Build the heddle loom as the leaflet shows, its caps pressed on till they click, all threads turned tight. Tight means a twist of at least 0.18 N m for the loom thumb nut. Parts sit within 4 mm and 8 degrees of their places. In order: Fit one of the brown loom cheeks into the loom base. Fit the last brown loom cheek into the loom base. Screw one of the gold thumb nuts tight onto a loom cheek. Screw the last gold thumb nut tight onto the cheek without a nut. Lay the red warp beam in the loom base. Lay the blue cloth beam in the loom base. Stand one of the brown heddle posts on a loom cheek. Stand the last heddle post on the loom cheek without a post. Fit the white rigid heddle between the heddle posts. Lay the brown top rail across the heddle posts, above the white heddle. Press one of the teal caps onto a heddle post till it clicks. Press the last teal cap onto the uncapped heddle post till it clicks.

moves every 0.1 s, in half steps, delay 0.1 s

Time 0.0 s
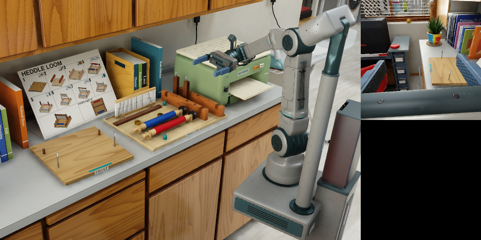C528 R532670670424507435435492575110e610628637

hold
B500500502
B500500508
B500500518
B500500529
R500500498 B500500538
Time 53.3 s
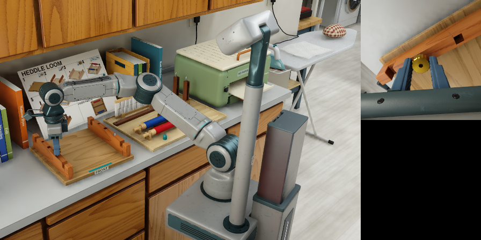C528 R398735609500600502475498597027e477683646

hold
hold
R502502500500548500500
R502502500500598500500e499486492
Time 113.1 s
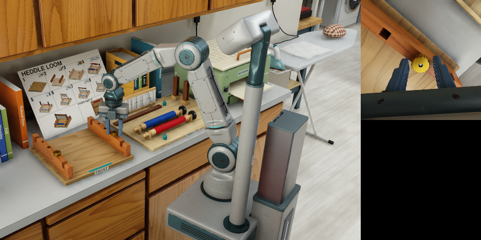C528 R446735650500600501599500514038e517636619

R500500500500382500500
R500500500500410500500
R500500500500442500500
R502500500500460500500
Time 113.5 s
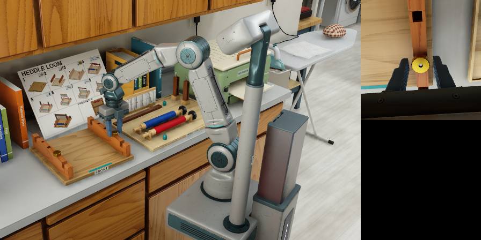C528 R446735650500600501570499572038e518636620

R500500500500464500500
R500500502500464500500
R500500500500462500500e505502514
R500500500500470500493e510502525
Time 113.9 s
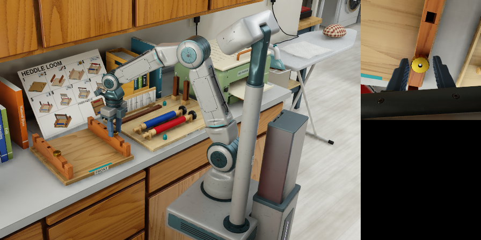C528 R446735650500600501548499587038e518636622

R500500500500484500500
R500500500500496500493
hold
R500500500500500500493
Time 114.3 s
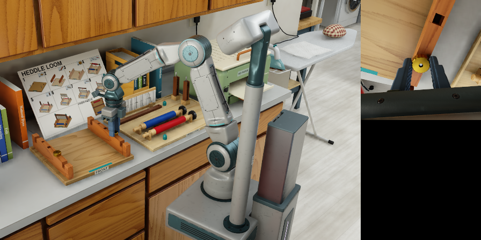C528 R446735650500600501542499591027e519636624

hold
R500500500500522500500
R500500500500568500500
R502500500500606500500
R502500500500620500500
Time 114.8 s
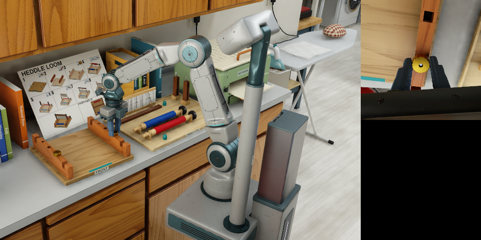C528 R446735650500600501575499566027e519636623

R502498500500622500500
R502498500500622500500
R500498500500622500500
R500498500500622500500
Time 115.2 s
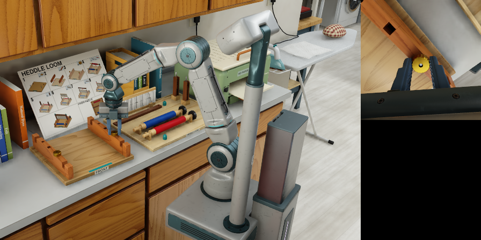C528 R446735650500600501599500486027e517636619

R500498500500622502500
R500498500500622502500
R500498500500622500500
R500498500500622500500
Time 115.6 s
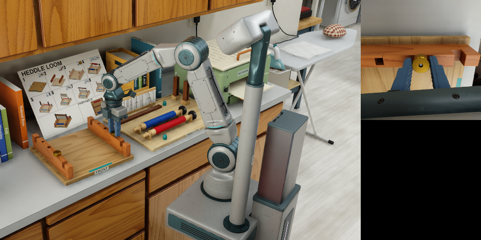C528 R446735650500600501553500415027e516636617

R500498500500622500500
R500498500500622502500
R500498500500622502500
R500498500500622500500
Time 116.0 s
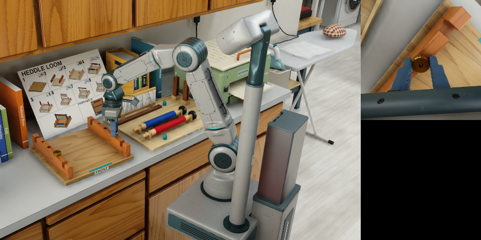C528 R446735650500600501470501405027e515636614

R500498500498622500500
R500498500498620500500
R500498500500622502500
R500498500500622502500
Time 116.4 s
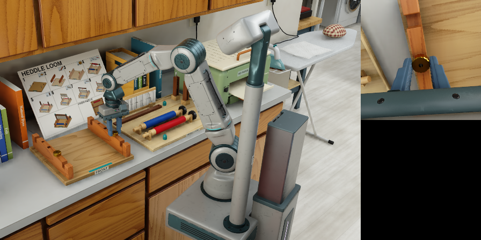C528 R446735650500600500408500461027e513636610

R500498500500622502500
R500498500498622500500
R500498500498622502500
R500498500500622502500
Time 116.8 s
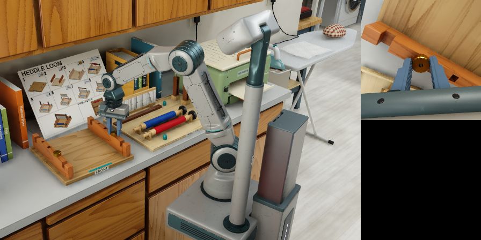C528 R446735650500600500411500546027e511637607

R500498500500622500500
R500498500500622500500
R500498500500622500500
R500498500500622500500e486508471
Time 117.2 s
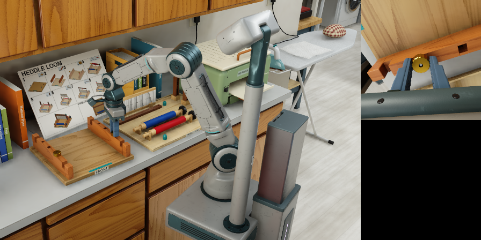C528 R446735650499600500477500597028e509637603

R502498500500600500500
R502498500500556500504
hold
hold
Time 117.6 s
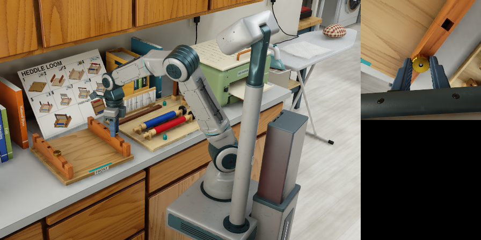C528 R446735650499600500522500597027e507638600

hold
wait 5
R502498500500530500500
R502498500500558500500
R500498500500568500500e486508475
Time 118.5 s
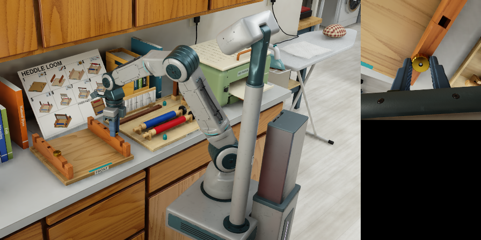C528 R446735649499600500540500591028e507639598

R500500500500564500500e468520453
R500500500500548500500e461528441
hold
R500500502
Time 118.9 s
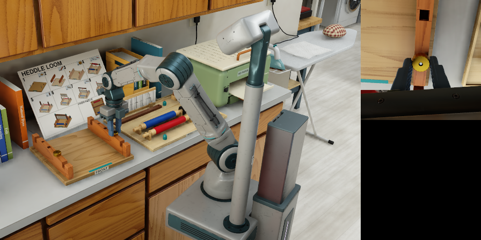C528 R446735649499600500568501574027e501643590

R500500502500502500500
hold
hold
R500500500500502500511
hold
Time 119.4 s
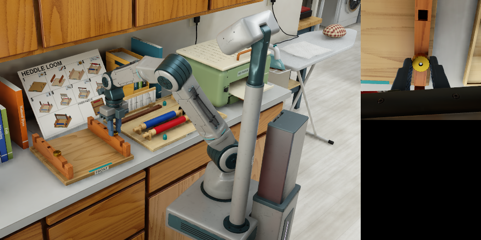C528 R446735649499600500568501573033e501643590

hold
hold
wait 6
R500474504500498500500e499504484
R503450512502494502500e500504476
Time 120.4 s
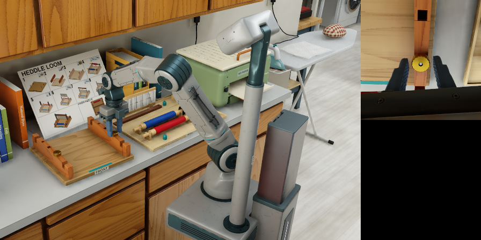C528 R446735649499600500568501573038e501643589

R512446543505478510500e512494497
R525460578505460518500e527478538
R540474597506448522500
R554480590508444521504
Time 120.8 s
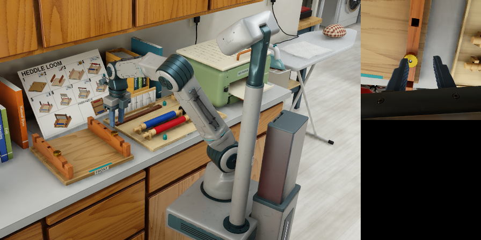C528 R449725660491600502553503585038e506639594

R566486575508444523500
R578490564508444523500
R589494557508444523500
R593496550510444523505
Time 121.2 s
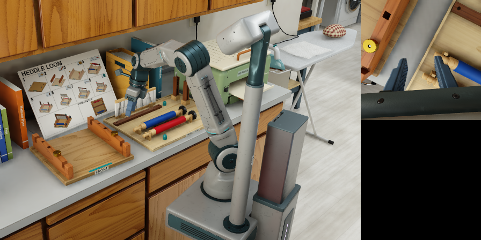C528 R464723675474596500515504599042e522632606

R596500546510444523500
R596506544508444523500
R594516542508444523500
R590524545508442521503
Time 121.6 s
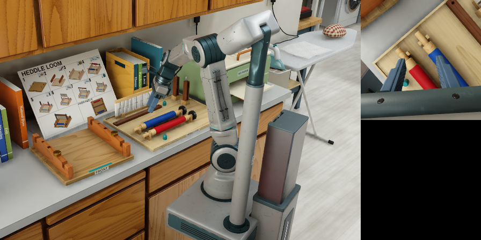C528 R484723685458591493475497597047e530631615

R586534543508442521500
R582542543508444521500e455536590
R569544538508452521500e463540591
R555542530505460518500
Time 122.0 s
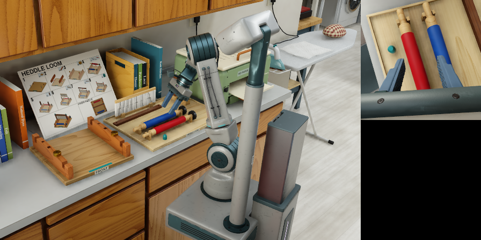C528 R501730693450584480441484580050e522638632

R532526517505476510500
hold
hold
hold
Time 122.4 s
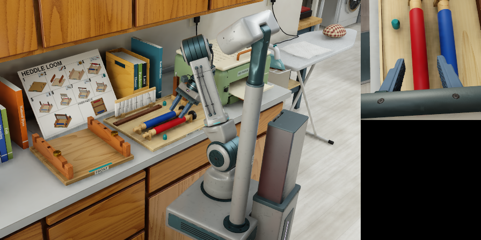C528 R506734696448581474432478570050e521641639

hold
hold
R492522495
R483542489
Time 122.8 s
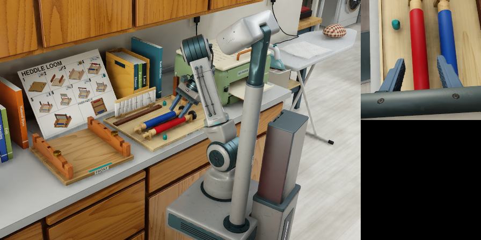C528 R506735696448582475432478570050e520641639

R479552488
R481546490
R481540494
R484532495
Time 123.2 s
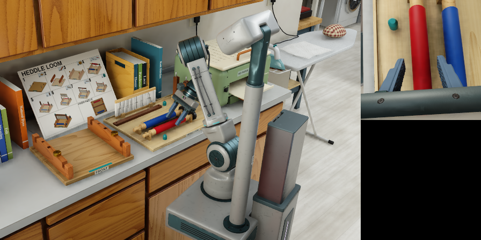C528 R502745694448582475432478570050e516644642

R492520497
R498506498
hold
hold
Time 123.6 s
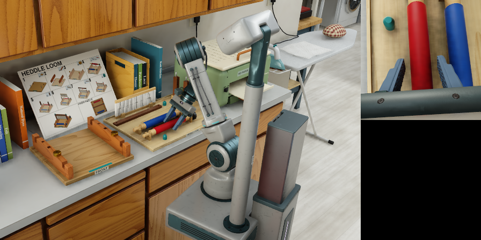C528 R500748694448582475432478570050e515645642

R500500500500500498460
R500500500500500498460
R500500500500500500462
hold
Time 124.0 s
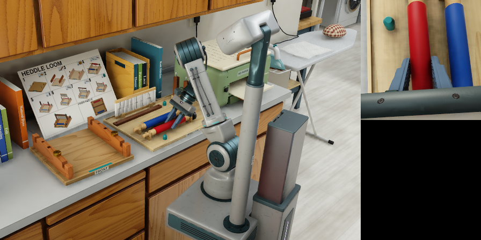C528 R500748694448582475432479570031e515645642

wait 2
R500474500
R496448498
R484436495
R463442489500502500500
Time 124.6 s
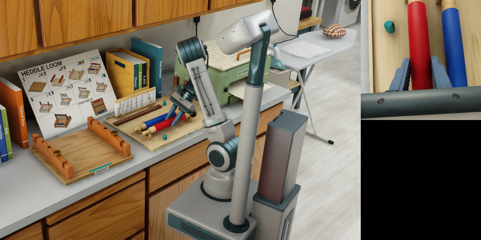C528 R500741693448582475432479570031e518641638

R432458482
R405472474500502500500e485492459
R389482471500504500500
R387486471
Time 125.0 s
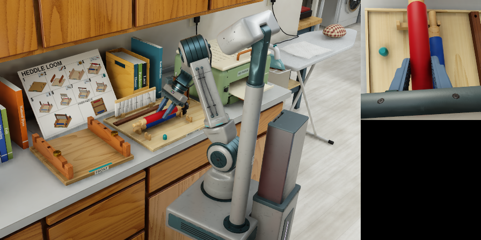C528 R485734689448582475433479571031e516639629

R391484469500504502500
R391484471500504502500
R391484471
R391484471500504500500
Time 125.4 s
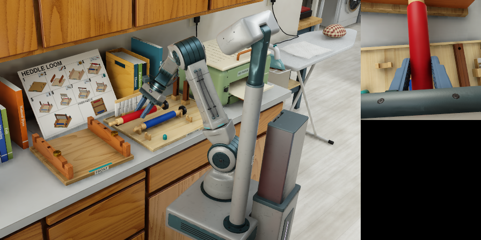C528 R462731683448582477435479573031e512639624

R391484469
R393484471500504502500
R408486476
R430488482500502500500e469514487
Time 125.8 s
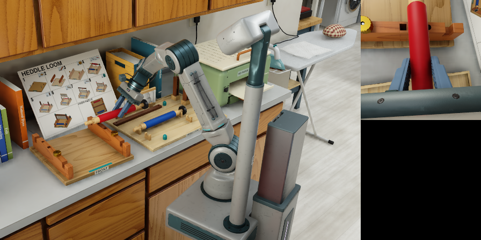C528 R439727677447582478437479574031e505642620

R461492489500502500500
R486498495
hold
hold
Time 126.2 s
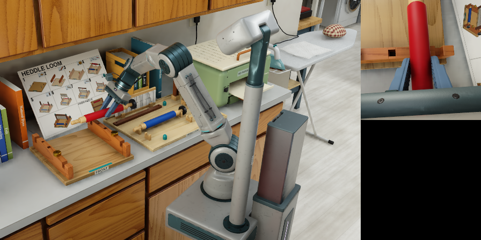C528 R432726675447582478437479575031e503643619

hold
hold
R473500490
R446502478
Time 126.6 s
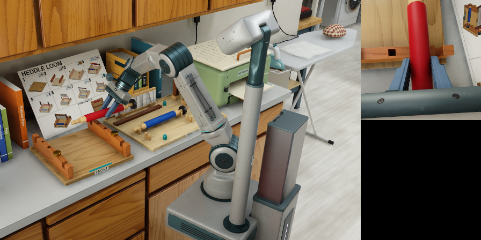C528 R432726676447582478437479575031e502643619

R427504468
R425504468
R425502468
R423504468
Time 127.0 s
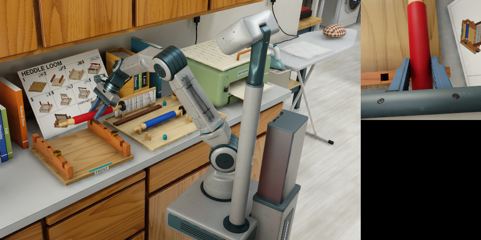C528 R417727670447582478437479575031e496647616

R423504468
R425504468
R433504471e465530489
R446504476e469526491
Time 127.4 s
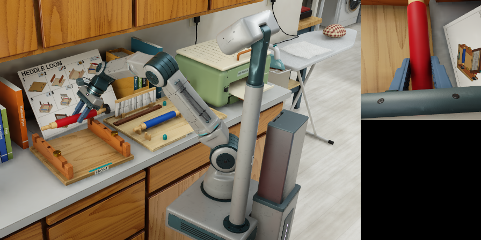C528 R402728663447582478437480575031e488653615

R467516487e478520496
R488530497
R500540502
R502540500
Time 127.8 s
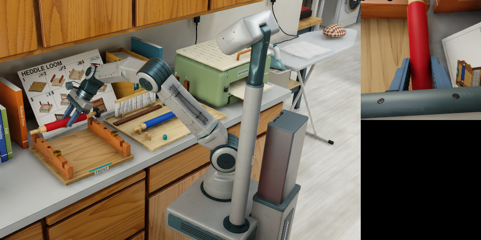C528 R396733661447582479437479575031e484657614

R502540500
R502536500
R500522500
R500508500
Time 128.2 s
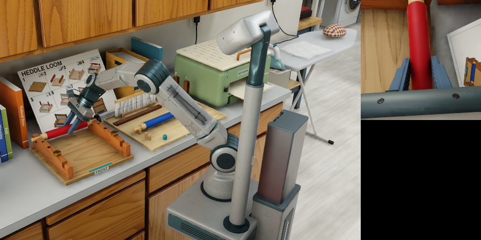C528 R396740661447582478437479575031e483659615

hold
hold
R502502500500500500515
hold
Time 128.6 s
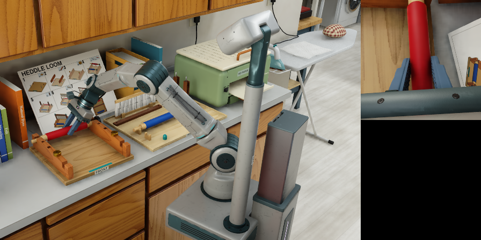C528 R396741661447582479437479575045e483659615

R500500500
hold
hold
hold
R504472502
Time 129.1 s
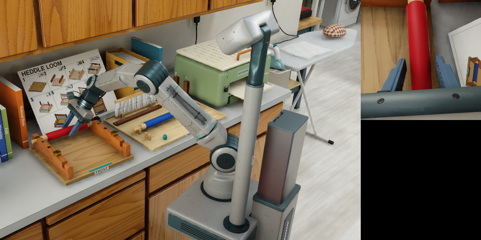C528 R396741661447582479437479575046e483659615

R512448505
R542438519500498502500
R571450534
R592458546498498502500e547462512
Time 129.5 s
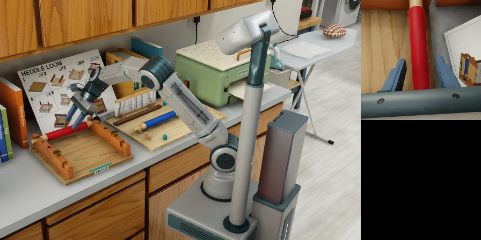C528 R404731664447582478437478574046e490652616

R598462548498496500500
R598472548498496500500
R600478550498498500500
R602486550498498502500
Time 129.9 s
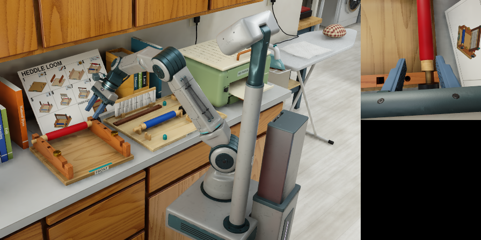C528 R424724674446581476436479574046e500645619

R602490548498496500503
R600494550498496500500
R600496550
R602500550498498500500e522494526
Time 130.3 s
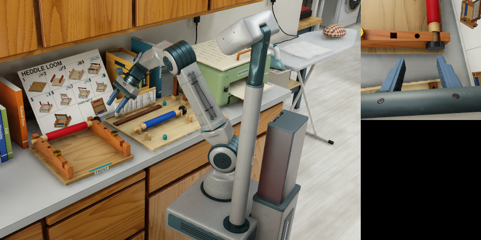C528 R445723684446580474434479572049e508642625

R602504548498498502500
R600508550498498502500
R602512550498498500500
R600518550498496500500
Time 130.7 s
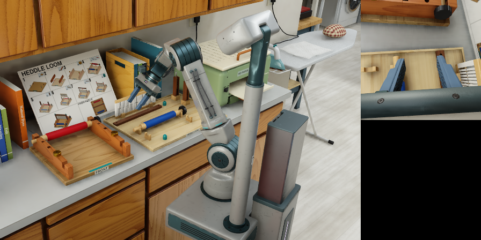C528 R466724694445579472434479572049e512642632

R598524548
R596530548
R594534546498498502500e505526556
R582536539
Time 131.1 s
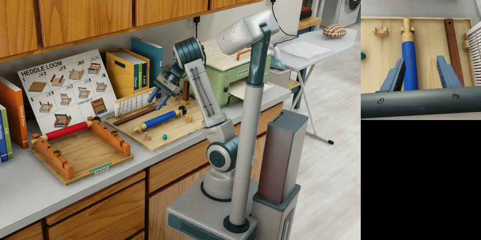C528 R486730704445578471433479571049e514645643

R563532531
R535518515500498500500
R512506505
hold
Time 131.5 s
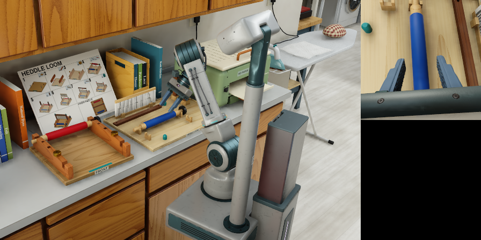C528 R495734708445578470432479570049e515649649

R500500500
R500504498
R492522495
R483540489
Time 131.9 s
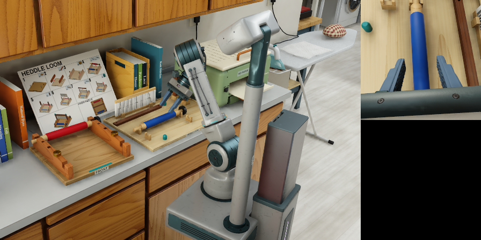C528 R495736708445578470432479570049e515649649

R479548488
R481546490
R483540491
R483534493
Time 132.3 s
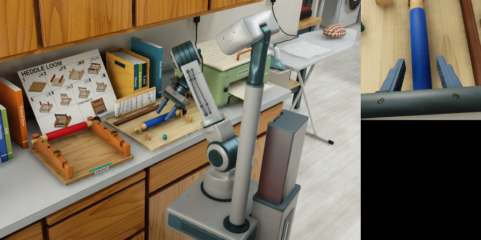C528 R490745705445578470432479570049e512652651

R490518497
hold
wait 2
R500500500
R500500500500500498460
